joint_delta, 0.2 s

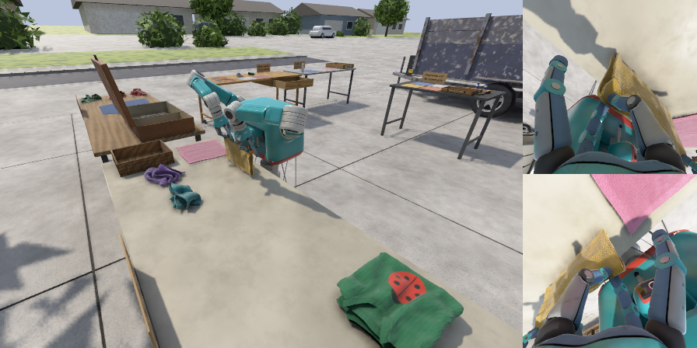R joints 127 38 -91 105 -39 76 83, 296 -16 154, -31 1 -95, -95 1 31, 1, tips 0 -7 124, 76 0 122, 0 8 124, -76 0 122. L joints 111 74 -82 125 -48 92 72, 299 219 153, -32 0 -95, 95 -1 -32, 2, tips 0 5 123, 76 0 122, 0 -10 123, -77 0 122. Torso joints 299. Base. Camera 892 1174 640, -50 -72 -49, -82 58 -1

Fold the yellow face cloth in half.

R495497498494499502495499t500518488i500500500m500474482r500500500 L496496497494497501499498t500484490i500500500m500524484r501500500 B500500500
